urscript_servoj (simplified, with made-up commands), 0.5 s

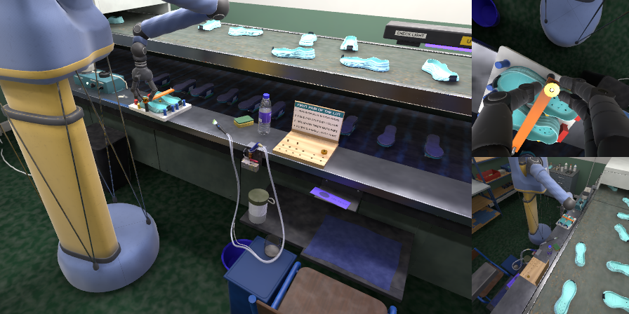R joints 71 32 -113 125 -71 -31 82, 437 -104 855, -2 1 -100, -14 99 1, 31, tips 0 -28 177, 15 26 178, -15 26 178. Torso joints 909. Base. Camera -1010 -1080 1562, 80 24 -55, 30 -96 1
servoj([1.2326, 0.5647, -1.9671, 2.1789, -1.2353, -0.5480, 1.4330])
rq_move(203)
set_thumb([0.000, -0.028, 0.177])
set_index([0.015, 0.026, 0.178])
set_middle([-0.015, 0.026, 0.178])
set_torso([0.909])
set_base([0.000, 0.000, 0.0000])

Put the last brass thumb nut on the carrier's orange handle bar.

servoj([1.2500, 0.5744, -1.9592, 2.2049, -1.2535, -0.5348, 1.4526])
rq_move(199)
set_thumb([0.000, -0.029, 0.177])
set_index([0.015, 0.028, 0.178])
set_middle([-0.015, 0.027, 0.178])
set_base([0.000, 0.000, 0.0002])
